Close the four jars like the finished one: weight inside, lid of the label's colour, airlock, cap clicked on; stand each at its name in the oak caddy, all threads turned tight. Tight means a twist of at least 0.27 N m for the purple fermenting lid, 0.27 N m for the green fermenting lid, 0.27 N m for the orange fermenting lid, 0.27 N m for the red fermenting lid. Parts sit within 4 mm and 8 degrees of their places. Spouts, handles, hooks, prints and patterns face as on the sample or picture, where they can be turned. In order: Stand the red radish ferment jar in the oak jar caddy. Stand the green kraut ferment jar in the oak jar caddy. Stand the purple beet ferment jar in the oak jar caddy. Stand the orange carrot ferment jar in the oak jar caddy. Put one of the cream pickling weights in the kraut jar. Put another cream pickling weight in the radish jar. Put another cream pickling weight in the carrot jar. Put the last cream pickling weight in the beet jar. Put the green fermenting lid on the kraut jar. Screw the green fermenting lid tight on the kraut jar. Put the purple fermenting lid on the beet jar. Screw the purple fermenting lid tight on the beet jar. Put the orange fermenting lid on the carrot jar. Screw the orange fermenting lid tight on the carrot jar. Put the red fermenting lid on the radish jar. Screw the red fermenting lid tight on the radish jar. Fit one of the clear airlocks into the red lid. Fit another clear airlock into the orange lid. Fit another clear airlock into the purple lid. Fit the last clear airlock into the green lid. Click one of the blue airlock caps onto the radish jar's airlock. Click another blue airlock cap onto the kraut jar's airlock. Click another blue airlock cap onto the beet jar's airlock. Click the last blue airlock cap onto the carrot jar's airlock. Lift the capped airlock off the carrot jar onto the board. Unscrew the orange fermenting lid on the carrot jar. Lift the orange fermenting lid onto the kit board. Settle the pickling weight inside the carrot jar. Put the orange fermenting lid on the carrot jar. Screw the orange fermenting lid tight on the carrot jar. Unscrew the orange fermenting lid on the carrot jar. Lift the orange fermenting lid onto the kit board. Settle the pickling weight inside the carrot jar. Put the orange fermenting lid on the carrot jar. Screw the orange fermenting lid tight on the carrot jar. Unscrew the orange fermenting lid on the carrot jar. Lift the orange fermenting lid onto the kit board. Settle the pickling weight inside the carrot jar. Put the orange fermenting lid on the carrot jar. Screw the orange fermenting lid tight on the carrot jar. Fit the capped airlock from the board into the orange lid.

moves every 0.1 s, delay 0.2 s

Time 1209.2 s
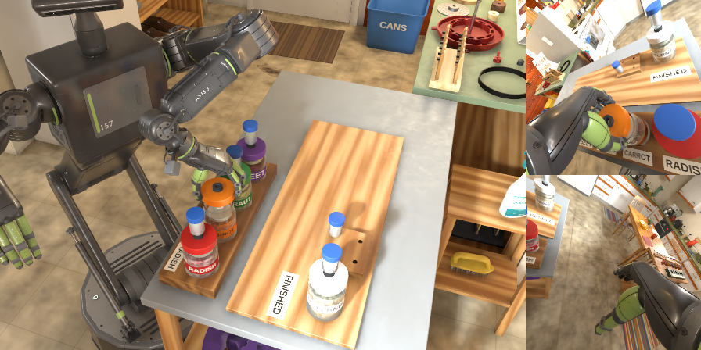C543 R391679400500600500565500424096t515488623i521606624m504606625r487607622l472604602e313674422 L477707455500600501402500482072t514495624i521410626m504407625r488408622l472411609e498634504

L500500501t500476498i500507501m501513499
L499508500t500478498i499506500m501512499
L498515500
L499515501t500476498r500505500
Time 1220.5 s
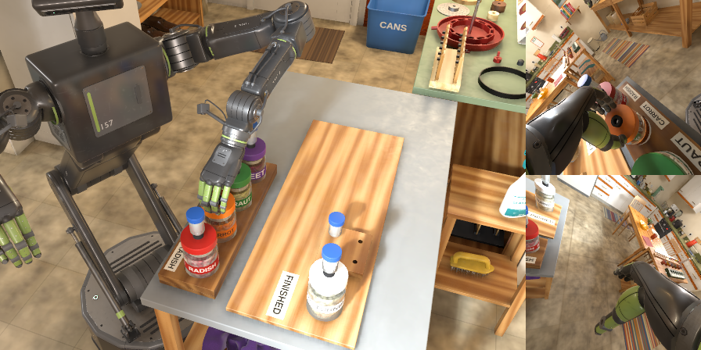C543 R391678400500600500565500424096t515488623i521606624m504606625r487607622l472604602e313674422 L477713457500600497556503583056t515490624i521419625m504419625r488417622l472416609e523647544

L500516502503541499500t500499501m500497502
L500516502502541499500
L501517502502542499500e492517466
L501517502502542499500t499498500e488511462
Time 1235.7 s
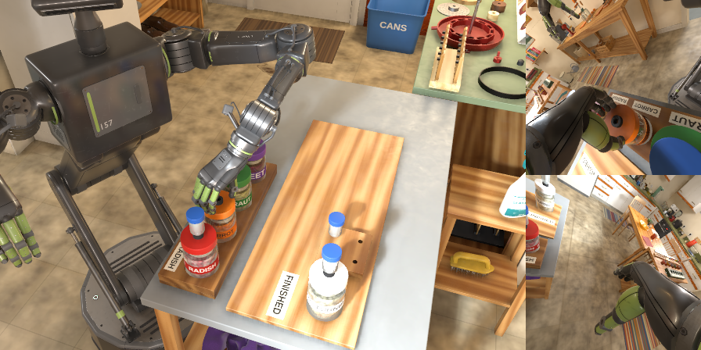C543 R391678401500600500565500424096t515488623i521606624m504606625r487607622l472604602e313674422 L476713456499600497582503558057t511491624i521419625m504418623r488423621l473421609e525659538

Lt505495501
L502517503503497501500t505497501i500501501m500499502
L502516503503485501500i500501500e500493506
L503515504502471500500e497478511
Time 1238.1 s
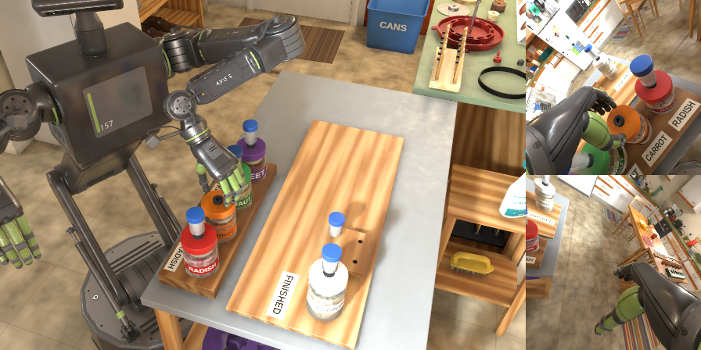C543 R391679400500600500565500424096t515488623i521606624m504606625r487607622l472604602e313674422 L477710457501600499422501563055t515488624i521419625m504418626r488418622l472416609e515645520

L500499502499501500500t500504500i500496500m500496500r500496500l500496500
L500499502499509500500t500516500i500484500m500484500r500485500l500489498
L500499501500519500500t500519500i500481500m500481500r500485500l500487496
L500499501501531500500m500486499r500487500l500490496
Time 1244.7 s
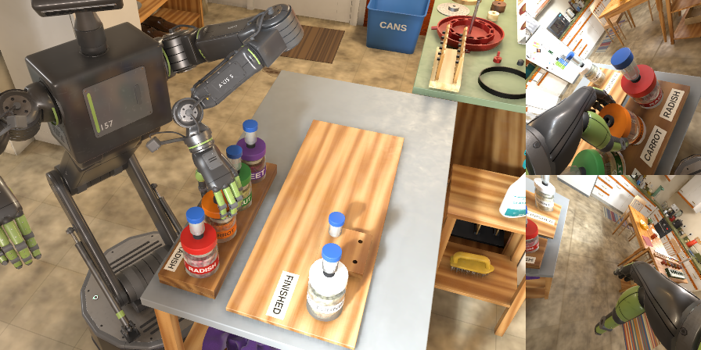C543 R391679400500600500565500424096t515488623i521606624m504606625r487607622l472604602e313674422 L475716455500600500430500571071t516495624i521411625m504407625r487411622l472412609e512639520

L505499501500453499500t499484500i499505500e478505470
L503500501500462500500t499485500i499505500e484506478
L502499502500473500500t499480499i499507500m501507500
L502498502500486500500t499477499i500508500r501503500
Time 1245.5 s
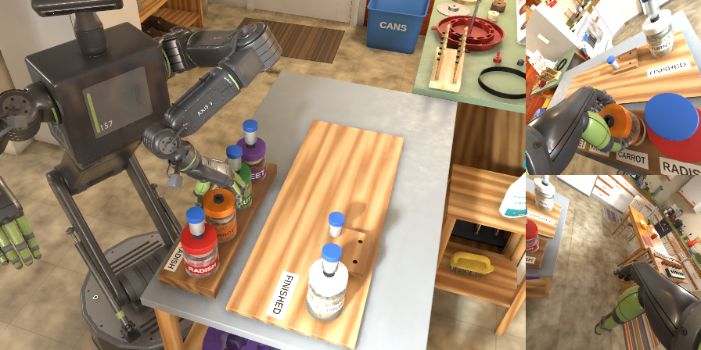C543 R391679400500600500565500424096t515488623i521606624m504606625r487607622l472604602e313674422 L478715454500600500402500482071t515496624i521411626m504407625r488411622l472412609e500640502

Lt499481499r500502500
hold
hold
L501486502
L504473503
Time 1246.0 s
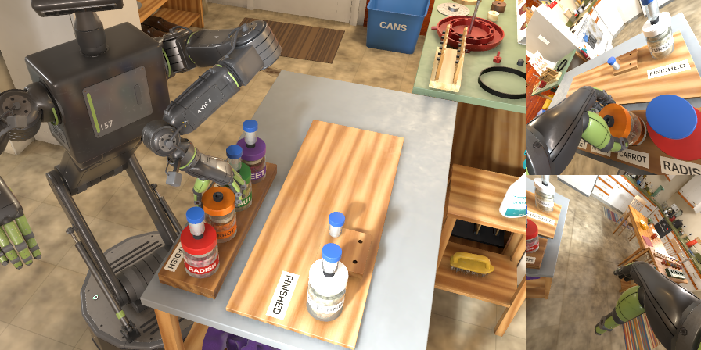C543 R391679400500600500565500424096t515488623i521606624m504606625r487607622l472604602e313674422 L477714454500600500402500483072t515496624i521411625m504407625r487411622l472412609e500639502

L512470506500502500500
L521476510500503500500t500482499i499507500e507480524
L531491515500505500500t500483499e510482529
L539503518500506500500m500507499r501503500e518494532
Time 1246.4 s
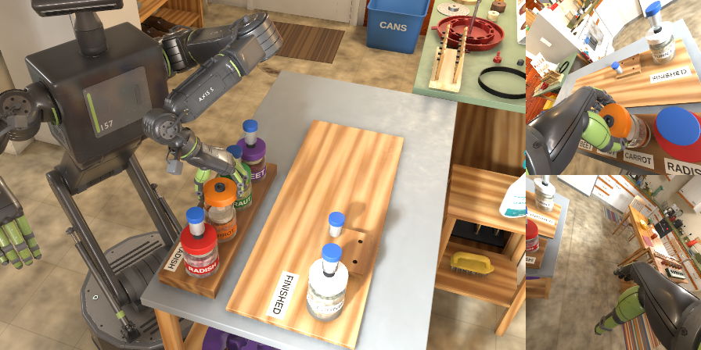C543 R391679400500600500565500424096t515488623i521606624m504606625r487607622l472604602e313674422 L480705455500600500401500484071t515496624i521411625m504407625r487410622l472412609e501635507

L546512521500506500500i499506500e526506535
L550515522500507500500t500484500r501502500e530514539
L552516523500508500500t500486500i500505500m500506500e530519543
L553516524500507500500t500488500
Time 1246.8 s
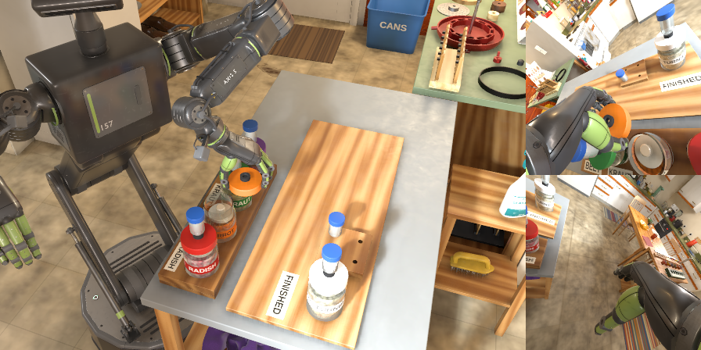C543 R391679400500600500565500424096t515488623i521606624m504606625r487607622l472604602e314675421 L496706462500600500400500492072t515496624i521411625m504407625r488410622l472412609e509632521

L552516524499507499500i500504500
L552517523499507499500
L549523522500507499500m500505500
L545530520500507500500t499489500e512532535
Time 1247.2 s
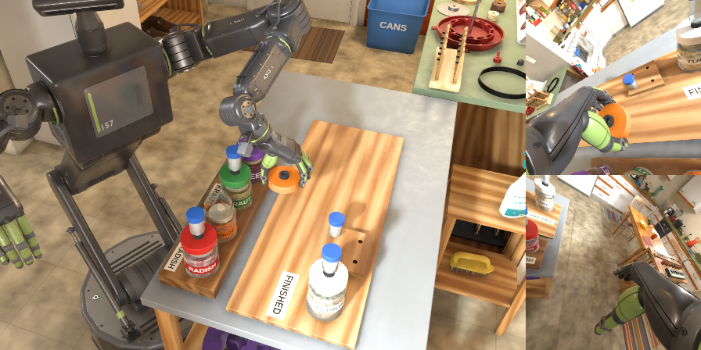C543 R391679400500600500565500424096t515488623i521606624m504606625r487607622l472604602e313674422 L518713472500600500400500503072t515496624i521411625m504407625r488410622l472412609e520640540

L534540515500505500500e510535523
L524545511500503499500
L512537506e505524503
L504524502499500500500e503519500
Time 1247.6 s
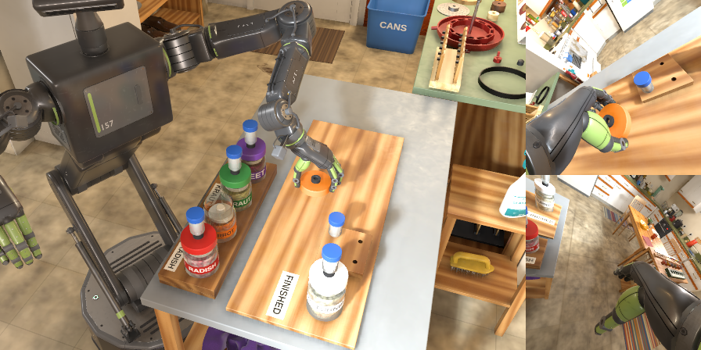C543 R392679400500600500565500424096t515488623i521606624m504606625r487607622l472604602e313675422 L538729481500600501401499513072t515496624i521411625m504407625r488410622l472412609e526656555

Re499499501 L500513500e502513500
L499506501
L499501501
hold
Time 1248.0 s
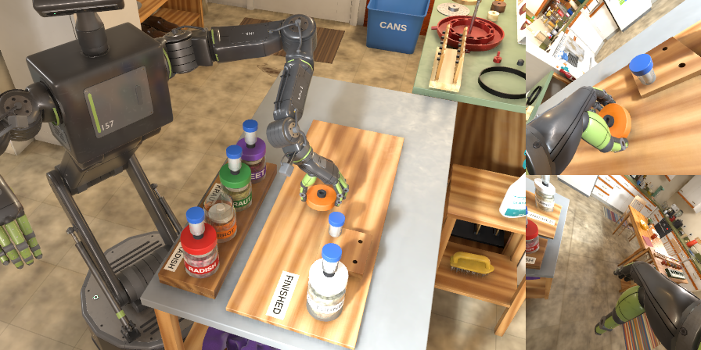C543 R391679400500600500565500424096t515488623i521606624m504606625r487607622l472604602e313674422 L541739481500600500401500514072t515496624i521411625m504407625r488410622l472412609e527661555

hold
hold
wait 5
L499503500
L499507500
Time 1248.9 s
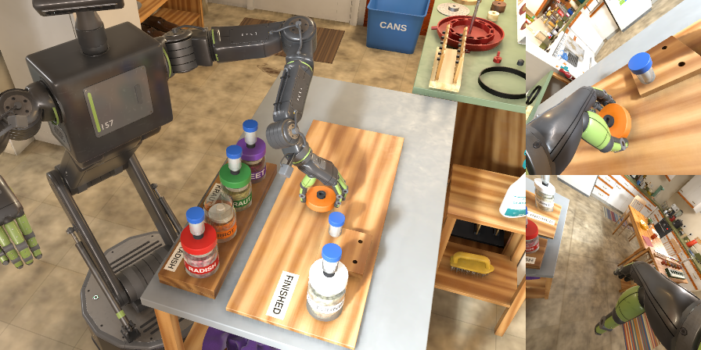C543 R391679400500600500565500424096t515488623i521606624m504606625r487607622l472604602e313674422 L541739481500600500401500514072t515496624i521411625m504407625r488410622l472412609e527662555

L500509501
L500508501
hold
L500501501
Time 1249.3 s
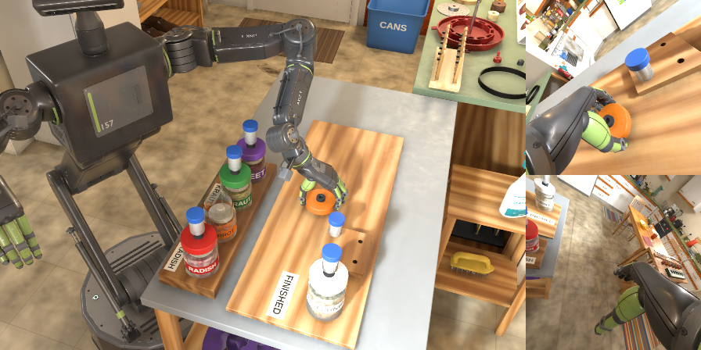C543 R391679400500600500565500424096t515488623i521606624m504606625r487607622l472604602e313674422 L540743481500600500401500514072t515496624i521411625m504407625r488410622l472412609e527663554

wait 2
Lt500492500i499503500m500504500r500501500
Lt500497500i500501500m500501500
L500499501t500501500i500499500m500499500r500499500l500499500
Lt500503500i500497500m500497500r500497500l500497499
Lt500505500i500495500m500495500r500494500l500495499
Lt500508500i500492500m500492500r500492500l500490496
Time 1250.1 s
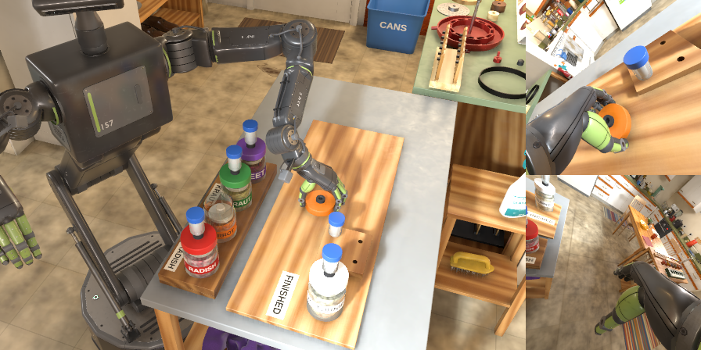C543 R391679400500600500565500424096t515488623i521606624m504606625r487607622l472604602e313674422 L540743481500600500401500514074t515497624i521410625m504406625r487410622l472411609e527664554

Lt500506500m500493500
Lt500503500i500497500m501494500
L500498502m501500500l500497499
L499490502t500499500m500504500
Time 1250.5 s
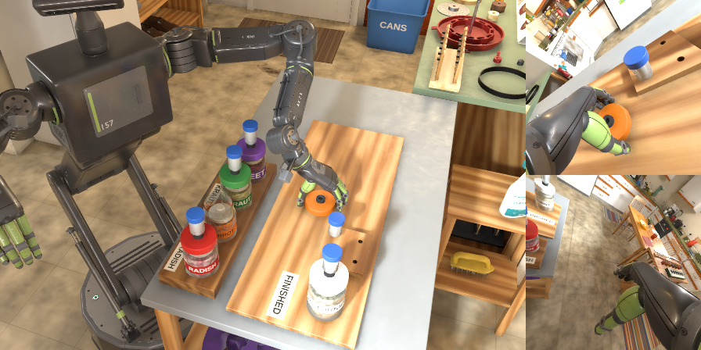C543 R391679400500600500565500424096t515488623i521606624m504606625r487607622l472604602e313674422 L541743481500600500401500514091t515505624i521401625m504398625r487401622l473404606e527664554

L499482501m500505500
L499480501
L500482501
L500482501e499491504
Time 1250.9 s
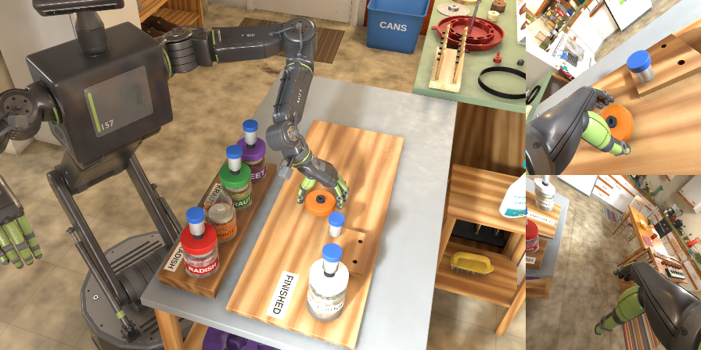C543 R391679400500600500565500424096t515488623i521606624m504606625r487607622l472604602e313674422 L540740481500600500401500514089t515505624i521401625m504400625r487401622l472401605e527662555

L500483501e498489502
Re500500500 L500488501e499494502
hold
hold
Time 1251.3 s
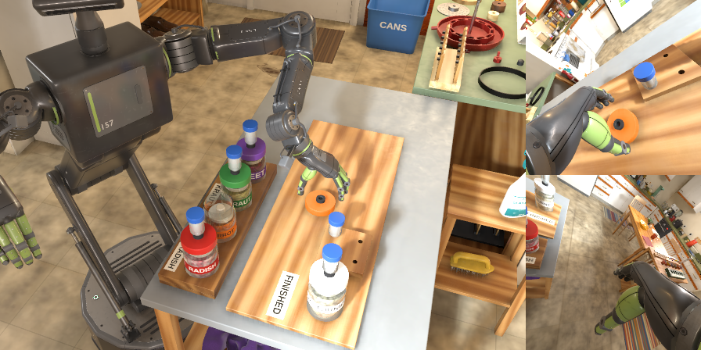C543 R391679400500600500565500424096t515488623i521606624m504606625r487607622l472604602e313674422 L541732481500600500401500514088t515504624i521401625m504401625r487401622l472401605e526659557

hold
hold
hold
Li499500500m500501500
Lt500502500i498498500m500514498r500508500l500502501
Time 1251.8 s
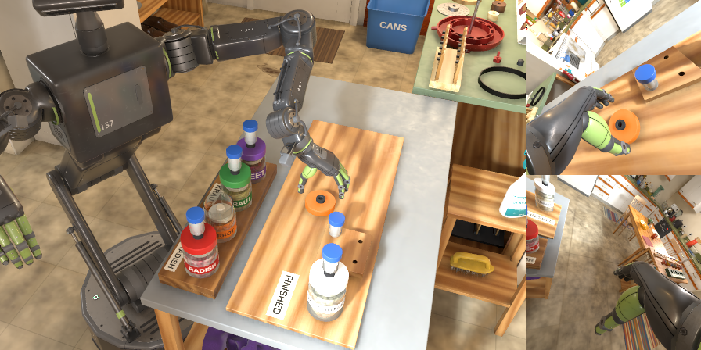C543 R391679400500600500565500424096t515488623i521606624m504606625r487607622l472604602e313674422 L541731481500600500401500514088t515504624i521401625m504401625r487401622l472401605e526659557

Lt500505500i496495500m500541483r500535493l501519505
Lt500506499i495494499m501547464r502554470l506549495
Lt500505499m502536455r503546453l507557468
Lr502522459l504536452
Lm501504486r501505478l501510463
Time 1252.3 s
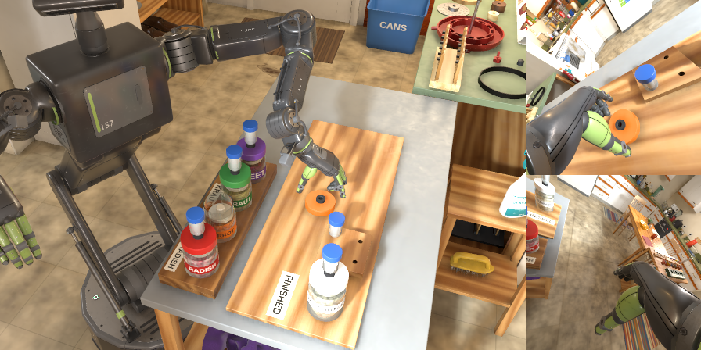C543 R391679400500600500565500424096t515488623i521606624m504606625r487607622l472604602e313674422 L540731481500600500401500514075t515509624i517396624m504442607r487439612l474426610e526659557

Lm500501495l500499484
Lr500500495l501499495
L499492501t500489501i499512501r500499495
L499479501
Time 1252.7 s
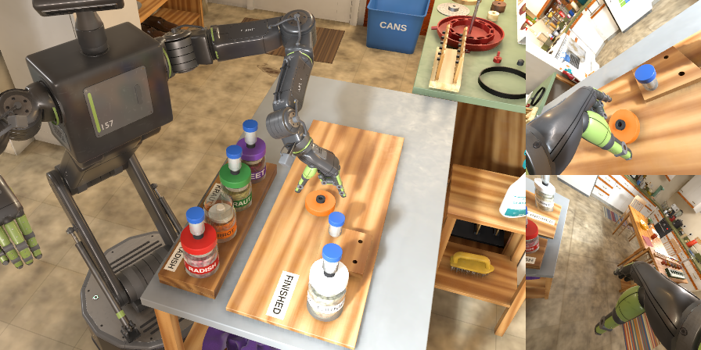C543 R391679400500600500565500424096t515488623i521606624m504606625r487607622l472604602e313674422 L540731481500600500401500514071t515512623i516396624m506456576r490461571l478462562e526659557

L498464500500501500500t500486501i500513500
L494451499500502500500t500488500i500510500e496482507
L487446497500504500500t500487500i500511500e494476504
L479447494500507500500t500488500i500512500
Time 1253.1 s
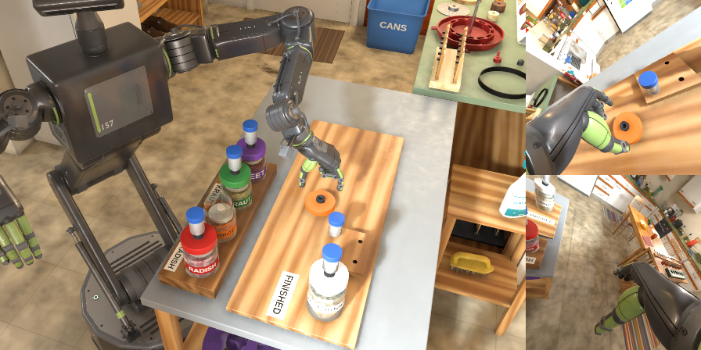C543 R391679400500600500565500424096t515488623i521606624m504606625r487607622l472604602e313674422 L540721481500600500401500515050t515498625i515411625m506457574r490460566l479461560e525654560

L470453490500510500500t500489500i500511500
L462462487501512500500t500490500i500511500
L456472484501514500500t500491500i500506500
L452480483500515500500t500502500e494483482
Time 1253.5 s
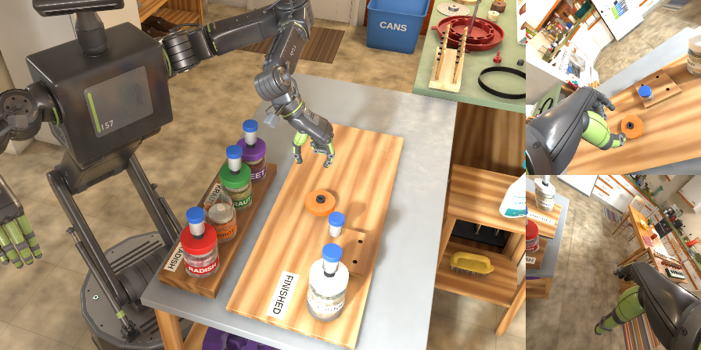C543 R391679400500600500565500424096t515488623i521606624m504606625r487607622l472604602e313674422 L532701478500600500403500524030t515485625i515423626m506457574r490460566l479461560e523647559

L451485483500516500500t501489498i502515497m500499499r500500499l500500499e493483481
L451487483500516500500t500496500i500502500m500499500r500500501l500499500e492484478
L451488483500516500500t501486497i501512497m500500499r500500499l500500499e492486476
L450490483500517501500t500502501i499494501m500500501r500500501l500500501e491487474
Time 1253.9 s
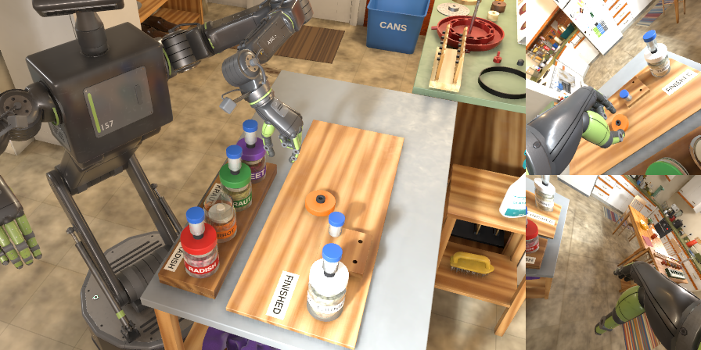C543 R391679400500600500565500424096t515488623i521606624m504606625r487607622l472604602e313674422 L512692470501600500411500545019t515479624i516432625m506457574r490460566l479461560e521639552

L451497483500516501500e491490472
L453508483499515501500e491495469
L460524486500513501500e494503469
L472538491500510500500r500500499e498512472
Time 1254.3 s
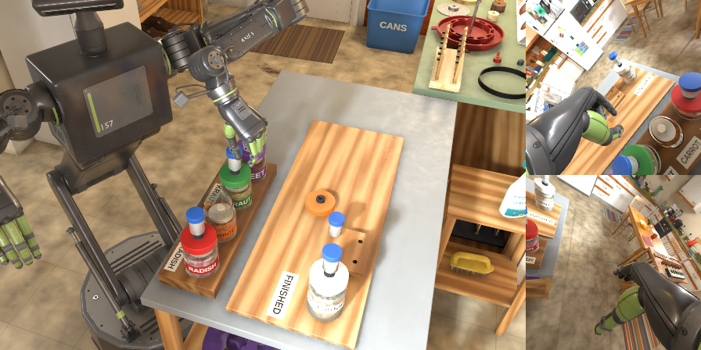C543 R391679400500600500565500424096t515488623i521606624m504606625r487607622l472604602e313674422 L490688462501600500424500565013t515473624i516434625m506456574r490460566l479461560e517634540

L484540496499506500500e501517479
L494531499499502501500e502514487
L499519501
L500509502
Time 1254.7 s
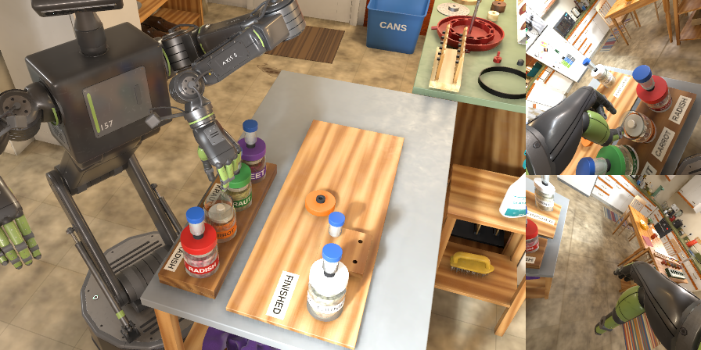C543 R391679400500600500565500424096t515488623i521606624m504606625r487607622l472604602e313674422 L477702457501600500435500576017t515476625i515431625m506456574r490460566l479461560e515637528

L500504502
L500500501
hold
hold
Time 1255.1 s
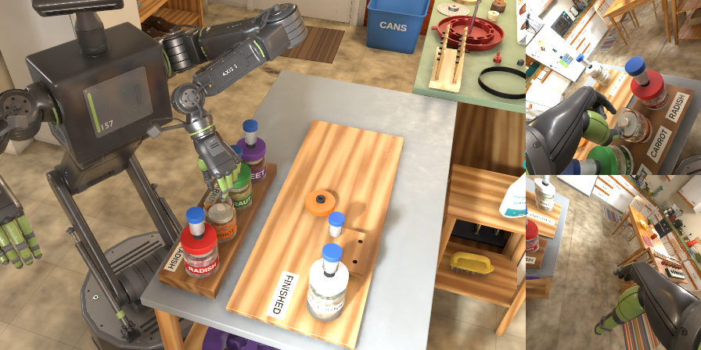C543 R391679400500600500565500424096t515488623i521606624m504606625r487607622l472604602e313674422 L477708457500600500435500576017t515476625i515431625m506456574r490460566l479461560e516640526

hold
hold
hold
L501499502
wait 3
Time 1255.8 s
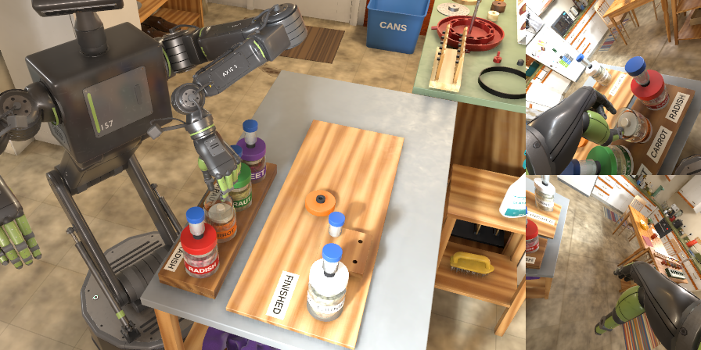C543 R391679400500600500565500424096t515488623i521606624m504606625r487607622l472604602e313674422 L477708457500600500435500576017t515476625i515431625m506456574r490460566l479461560e516640526

L502506500
L503513500
L502516500
L501515501
L500513502
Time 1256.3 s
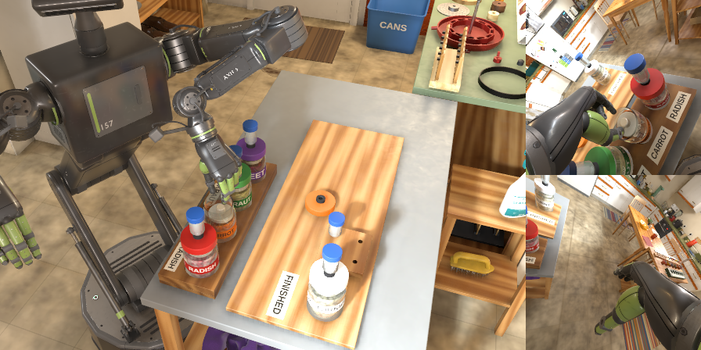C543 R391679400500600500565500424096t515488623i521606624m504606625r487607622l472604602e313674422 L478711457500600500435500576017t515476625i515431625m506456574r490460566l479461560e516642526

L500510502
L500508501
L500508501
L501506501
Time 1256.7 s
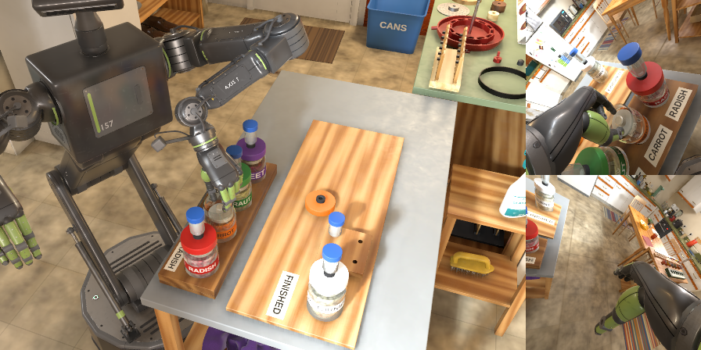C543 R391679400500600500565500424096t515488623i521606624m504606625r487607622l472604602e313674422 L478717457500600500435500576016t515476625i516433625m506456574r490460566l479461560e517646524

Li499496501
L501505501t499501500
Li499494501
Lt499495500i499497501
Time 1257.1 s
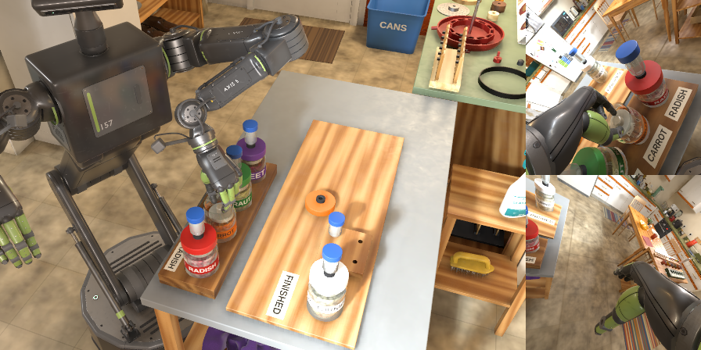C543 R391678400500600500565500424096t515488623i521606624m504606625r487607622l472604602e313674422 L478718457501600499435501576013t516474625i516435625m506456574r490460566l479461560e517646524

Li500498500
Lt500496500
Li500503499l500500499
Lt501494498i501507499m500500498r500500498l500500498
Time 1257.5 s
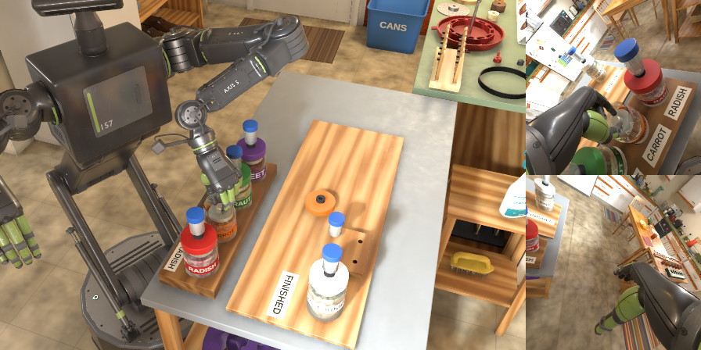C543 R391679400500600500565500424096t515488623i521606624m504606625r487607622l472604602e313674422 L477719457500600500435500576009t515470624i515435625m506456574r490460566l479461560e517647523

Lt501490497i501510498m500500497r500500497l501500497
Lm500500497r500500497
Lt501488496i501509497m500500497r500500497l501499497
L500499502m500500497r500500497
